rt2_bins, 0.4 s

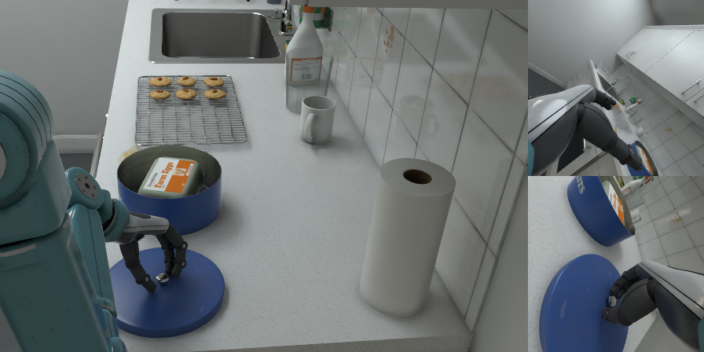R 331 -366 945, -19 -27 -94, 71 -71 5, 30, tips 15 24 124, 21 69 125, 4 69 125. L 538 113 1136, -2 -100 3, -100 2 3, 96, tips 15 12 123, 21 -106 124, 4 -106 125. Camera -445 -396 1612, 84 -14 -52, -13 -99 5

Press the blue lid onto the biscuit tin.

0 128 128 128 128 128 128 204 128 131 128 128 124 128 128 124 128 128 128 128 128 128 128 0 128 128 128 128 128 128 128 128 128
